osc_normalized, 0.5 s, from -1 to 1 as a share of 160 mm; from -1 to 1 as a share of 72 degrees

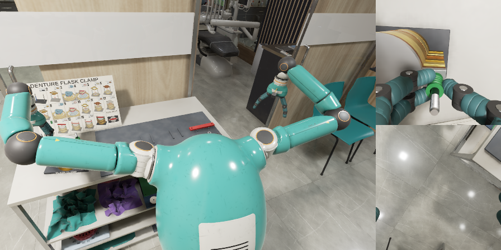R 324 -412 262, 0 0 -100, 67 74 0, 126, tips 0 -75 146, 12 74 147, -12 74 147. L 353 645 163, 0 0 -100, 8 100 0, 7, tips 0 12 145, 12 -11 146, -12 -14 146. Base. Camera -429 226 810, 76 -22 -61, -22 -97 8

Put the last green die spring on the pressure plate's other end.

[0.000, 0.000, 0.000, 0.000, 0.000, 0.000, -1.00, 0.000, 0.000, 0.000, 0.000, 0.000, 0.000, 0.000, 0.000, 0.000, 0.000, 0.000, 0.000, 0.000, 0.000, 0.000, 0.66, 0.000, 0.087, 0.014, 0.000, -0.083, 0.010, 0.000, -0.080, 0.010, 0.000, 0.000, 0.000]
